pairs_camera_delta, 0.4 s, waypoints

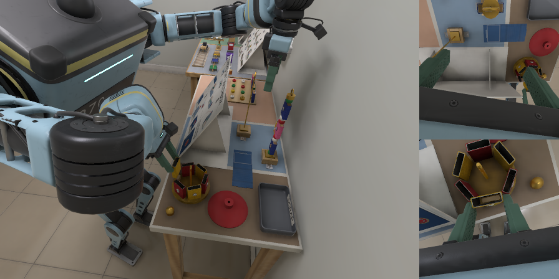R -115 71 654, 37 75 55, -23 65 -72, 41. L 180 -179 617, -5 73 68, -37 62 -70, 110. Base. Camera 614, 5 -73 -68

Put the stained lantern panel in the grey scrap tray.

R: position x=+35 y=+15 z=-59 rotation rx=+0.0 ry=+0.0 rz=+0.1 grip=-1 | L: position x=+0 y=+0 z=+0 rotation rx=+0.2 ry=+0.0 rz=+0.0 | base forward=+0 left=+0 turn_left=+0.0
